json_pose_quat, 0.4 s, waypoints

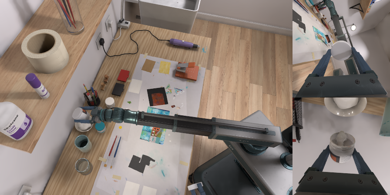R 810 -768 152, 76 -59 -26, 62 79 1, 66. L 486 -140 216, -26 -97 0, -25 7 97, 65. Camera 741 -158 1252, -25 -41 -88, -87 50 1
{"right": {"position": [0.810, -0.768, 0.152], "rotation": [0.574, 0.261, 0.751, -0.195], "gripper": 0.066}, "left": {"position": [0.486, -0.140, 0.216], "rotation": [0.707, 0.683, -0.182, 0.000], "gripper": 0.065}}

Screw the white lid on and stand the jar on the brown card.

{"right": {"position": [0.819, -0.776, 0.188], "rotation": [0.631, 0.247, 0.703, -0.218], "gripper": 0.056}, "left": {"gripper": 0.056}}
